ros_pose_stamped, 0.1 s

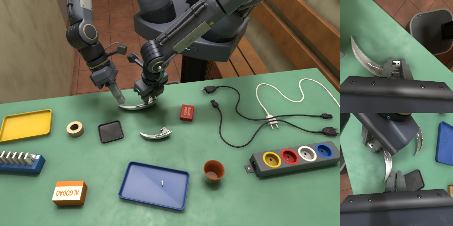R 546 1 866, 8 51 -85, 80 48 37, 3. L 457 53 817, -11 -21 -97, -96 29 5, 19. Camera 935 382 1436, -57 -29 -77, -48 88 2
right_pose: {position: {x: 0.5463, y: 0.0011, z: 0.8662}, orientation: {x: -0.440, y: -0.857, z: -0.257, w: 0.084}}
right_gripper: {position: 0.0032}
left_pose: {position: {x: 0.4572, y: 0.0530, z: 0.8167}, orientation: {x: 0.595, y: -0.795, z: 0.048, w: 0.108}}
left_gripper: {position: 0.0192}

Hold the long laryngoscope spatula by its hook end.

right_pose: {position: {x: 0.5280, y: 0.0024, z: 0.8605}, orientation: {x: -0.391, y: -0.880, z: -0.264, w: 0.053}}
right_gripper: {position: 0.0003}
left_pose: {position: {x: 0.4570, y: 0.0534, z: 0.8153}, orientation: {x: 0.596, y: -0.794, z: 0.047, w: 0.109}}
left_gripper: {position: 0.0000}
